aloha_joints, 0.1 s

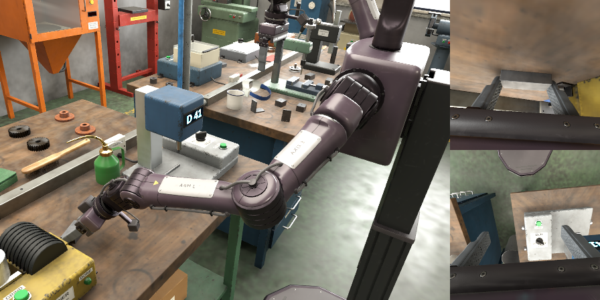R joints 145 18 -102 104 -84 52 173, 375 -28 398, 0 0 -100, 0 100 0, 110. L joints 23 61 -31 71 -26 -25 81, 622 558 19, 66 26 -70, -36 93 0, 70. Torso joints 801. Camera -51 1028 704, 41 -77 -49, -86 -50 8
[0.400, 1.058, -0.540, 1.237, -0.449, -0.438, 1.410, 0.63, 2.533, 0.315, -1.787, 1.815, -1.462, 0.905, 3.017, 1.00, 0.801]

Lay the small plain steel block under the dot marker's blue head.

[0.403, 1.057, -0.539, 1.234, -0.455, -0.438, 1.409, 0.54, 2.533, 0.316, -1.787, 1.816, -1.462, 0.905, 3.017, 1.00, 0.801]
